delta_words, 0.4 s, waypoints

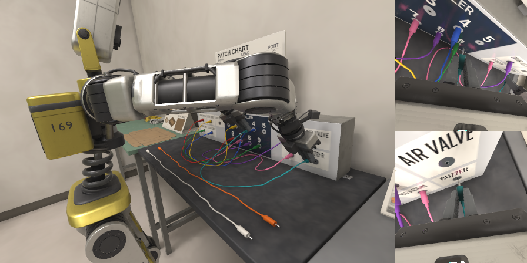R 349 292 587, 52 82 23, 40 0 -92, 12. L 192 222 790, 58 80 17, 63 -31 -71, 12. Base. Camera 371, -3 26 97, 99 12 0

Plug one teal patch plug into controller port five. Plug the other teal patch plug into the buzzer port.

R right 1 down 21 away 2 ccw 8 close 12 L right 37 down 15 near 22 tipnear 1 cw 9 tipright 3 close 12 B500500500
